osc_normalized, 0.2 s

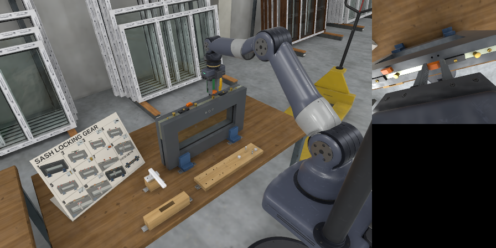R 670 -66 1065, -1 0 -100, 1 -100 0, 31. Base. Camera -145 659 1629, 68 -46 -57, -59 -81 -6

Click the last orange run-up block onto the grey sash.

[0.055, -0.034, -0.027, 0.000, 0.000, 0.000, 0.99, 0.000, 0.000, 0.000]
